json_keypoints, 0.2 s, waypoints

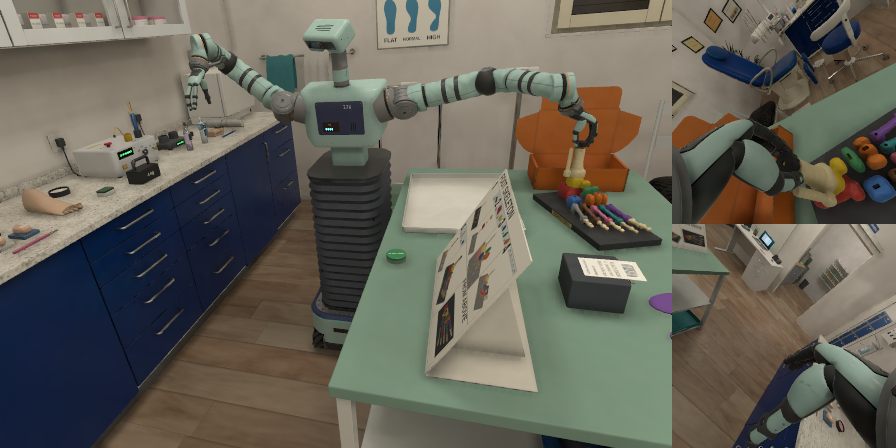R 392 -401 396, 0 0 -100, 100 0 0, 81, tips 13 -10 103, 18 89 104, 3 90 105. L 253 809 215, 0 0 -100, 50 -87 0, 23, tips 13 -22 104, 17 -57 105, 3 -59 105. Base. Camera 1640 435 600, -86 -27 -44, -27 96 -8
{"right": {"points": [391.9, -401.2, 516.1, 341.6, -400.8, 396.1, 442.2, -400.9, 396.1], "thumb": [12.6, -10.4, 103.3], "index": [17.8, 89.0, 104.3], "middle": [3.4, 89.6, 105.3]}, "left": {"points": [252.8, 808.6, 335.0, 263.9, 790.0, 215.0, 242.3, 827.7, 215.0], "thumb": [13.2, -22.1, 104.3], "index": [17.5, -57.5, 105.1], "middle": [3.4, -58.9, 105.5]}, "base": [0.0, 0.0, 0.000]}

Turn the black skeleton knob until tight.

{"right": {"points": [391.5, -400.5, 516.5, 341.2, -400.1, 396.5, 441.8, -400.1, 396.5], "thumb": [12.6, -10.3, 103.3]}, "left": {"points": [252.1, 808.8, 334.1, 257.1, 795.9, 214.1, 247.6, 821.8, 214.1], "thumb": [15.2, -48.1, 94.3], "index": [17.5, -40.5, 99.1], "middle": [3.4, -47.9, 101.5]}, "base": [0.0, -0.1, 0.000]}
